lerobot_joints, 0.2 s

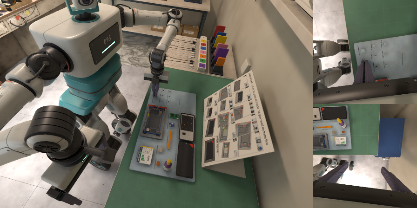R joints 44 83 -19 114 -83 116 -151, 338 -434 1014, 0 0 -100, 0 -100 0, 128. L joints 88 35 -102 124 -99 80 11, 335 108 830, 0 0 -100, 98 19 0, 3. Torso joints 334. Base. Camera 530 -505 1505, -18 62 -77, 93 35 6
{"right_j1.pos": 44.3, "right_j2.pos": 83.4, "right_j3.pos": -18.6, "right_j4.pos": 114.1, "right_j5.pos": -83.5, "right_j6.pos": 115.6, "right_j7.pos": -150.8, "right_grip.pos": 100, "left_j1.pos": 88.2, "left_j2.pos": 35.0, "left_j3.pos": -102.3, "left_j4.pos": 123.8, "left_j5.pos": -98.7, "left_j6.pos": 79.7, "left_j7.pos": 10.6, "left_grip.pos": 2, "t1.pos": 333.5, "forward.pos": 0.0, "left.pos": 0.0, "turn_left.pos": 0.0}

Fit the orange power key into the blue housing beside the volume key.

{"right_j1.pos": 44.3, "right_j2.pos": 83.4, "right_j3.pos": -18.6, "right_j4.pos": 114.2, "right_j5.pos": -83.5, "right_j6.pos": 115.5, "right_j7.pos": -150.8, "right_grip.pos": 100, "left_j1.pos": 88.5, "left_j2.pos": 35.0, "left_j3.pos": -102.0, "left_j4.pos": 124.0, "left_j5.pos": -98.3, "left_j6.pos": 80.0, "left_j7.pos": 10.6, "left_grip.pos": 2, "t1.pos": 333.6, "forward.pos": 0.0, "left.pos": 0.0, "turn_left.pos": 0.0}
